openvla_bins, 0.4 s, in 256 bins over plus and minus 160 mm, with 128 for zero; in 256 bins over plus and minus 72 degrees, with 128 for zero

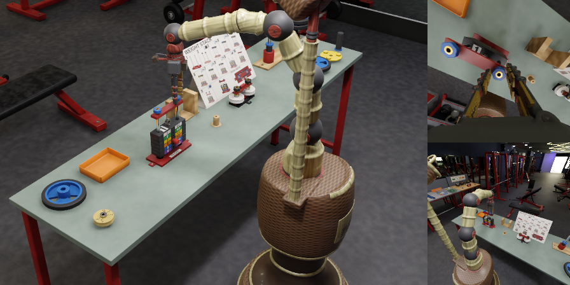R -154 -190 2403, -1 82 57, 10 -56 82, 39. Base. Camera 1463, 1 -82 -57

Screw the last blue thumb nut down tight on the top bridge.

128 122 124 129 127 128 88 128 128 128
